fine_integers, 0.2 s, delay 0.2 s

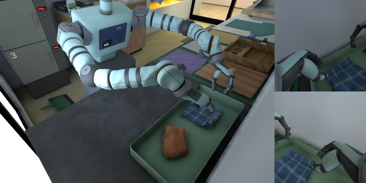R 766 -36 888, 11 45 -89, 99 6 15, 27, tips 13 20 105, 17 59 106, 3 59 105. L 757 109 888, 16 -43 -89, -99 -7 -15, 26, tips 13 -20 105, 18 -59 106, 3 -59 106. Base. Camera 909 -480 1310, -58 50 -65, 66 75 -1
76612,-3646,88773,-19199,-21039,-6047,2656,1273,1966,10458,1743,5879,10560,328,5884,10507,75720,10875,88779,20634,-19971,6296,2639,1257,-1976,10458,1778,-5885,10562,307,-5865,10561,0,0,0

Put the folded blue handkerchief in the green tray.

72846,-5796,91717,-18991,-20051,-4062,2685,1292,1901,10429,1782,5924,10595,335,5858,10500,71715,12487,91719,20286,-18948,4405,2619,1238,-1993,10447,1781,-5905,10611,345,-5843,10530,-3,4,4
